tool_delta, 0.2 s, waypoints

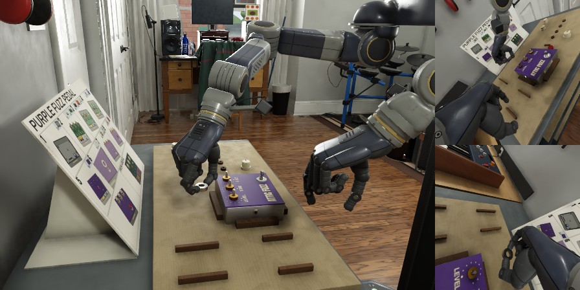R -30 319 611, 0 100 3, -59 2 -81, 10, tips 17 30 106, 18 64 108, 6 45 63, -10 43 56, -22 42 51. L 190 274 495, -2 100 1, 97 2 -25, 28, tips 15 -17 124, 15 -76 125, 6 -43 74, -10 -40 66, -21 -39 59. Base. Camera 405, 0 34 94, 100 -1 0

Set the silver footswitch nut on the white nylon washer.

R516447497500500458490t500506497i501493497m500500500r500500500l501499501 L500500500500500500499t500499500m500500500r500500500l500500500 B500500500
